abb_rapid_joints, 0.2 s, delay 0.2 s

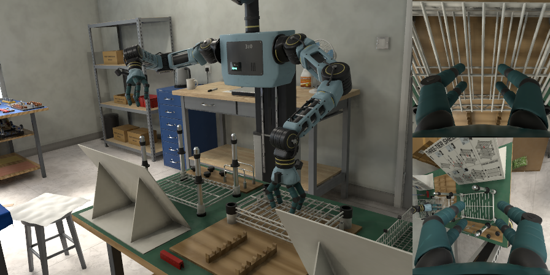R joints 48 71 -38 110 95 -72 127, 506 -257 376, 34 46 -82, -1 -87 -50, 53, tips 19 -35 131, 19 35 131, -19 35 131, -19 -35 131. L joints 51 61 -79 73 78 -62 -78, 462 431 76, -1 0 -100, 2 100 0, 54, tips 18 36 131, 19 -35 131, -19 -35 131, -19 36 131. Torso joints 830. Base. Camera 1423 1076 627, -67 -69 -26, -70 71 -7
T_ROB_R: MoveAbsJ [47.9,71.3,-38.1,109.7,95.1,-72.1,126.8], vmax, fine, tool0;
T_ROB_R: g_MoveTo 53.4;
T_ROB_R: Set_thumb [18.5,-34.7,131.4];
T_ROB_R: Set_index [18.6,34.9,130.9];
T_ROB_R: Set_middle [-18.6,34.6,130.8];
T_ROB_R: Set_ring [-18.6,-34.6,131.0];
T_ROB_L: MoveAbsJ [50.9,61.1,-79.0,73.0,78.3,-62.5,-78.0], vmax, fine, tool0;
T_ROB_L: g_MoveTo 54.4;
T_ROB_L: Set_thumb [18.3,35.6,131.4];
T_ROB_L: Set_index [18.6,-35.1,131.1];
T_ROB_L: Set_middle [-18.6,-34.8,130.8];
T_ROB_L: Set_ring [-18.6,35.7,131.1];
Set_torso [829.9];
Set_base [0.0,0.0,0.0];

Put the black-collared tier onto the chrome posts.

T_ROB_R: Set_thumb [18.5,-34.9,131.4];
T_ROB_R: Set_index [18.6,35.2,130.9];
T_ROB_R: Set_ring [-18.6,-34.7,131.0];
T_ROB_L: MoveAbsJ [50.7,60.9,-79.0,72.8,78.2,-62.2,-78.1], vmax, fine, tool0;
T_ROB_L: g_MoveTo 48.8;
T_ROB_L: Set_thumb [18.3,35.2,131.6];
T_ROB_L: Set_index [18.6,-29.8,131.1];
T_ROB_L: Set_middle [-18.6,-29.8,130.7];
T_ROB_L: Set_ring [-18.6,35.7,130.1];
Set_base [0.0,0.1,0.0];
